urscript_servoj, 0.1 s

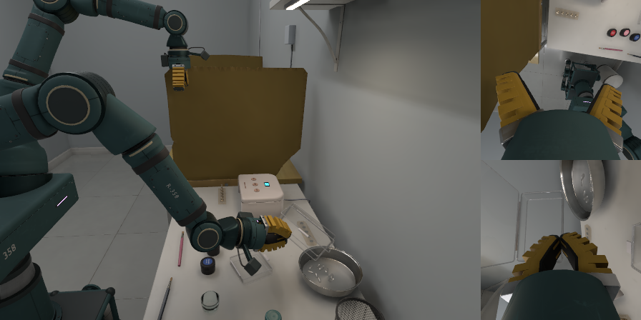R joints -14 71 -24 84 -13 -46 109, 784 -95 123, 93 23 -28, -31 10 -95, 0. L joints 6 14 -1 90 -20 75 -1, 516 330 417, 0 0 -100, 0 -100 0, 87. Torso joints 103. Camera 646 -634 534, 6 93 -37, 100 -7 0
servoj([-0.2357, 1.2335, -0.4137, 1.4700, -0.2290, -0.8058, 1.8968]) # right
rq_move(255) # right
servoj([0.0967, 0.2419, -0.0186, 1.5740, -0.3568, 1.3016, -0.0232]) # left
rq_move(1) # left
set_torso([0.103])

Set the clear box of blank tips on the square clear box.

servoj([-0.3331, 1.2207, -0.5334, 1.5360, -0.2406, -0.7466, 1.7557]) # right
servoj([0.0957, 0.2408, -0.0181, 1.5734, -0.3570, 1.3030, -0.0225]) # left
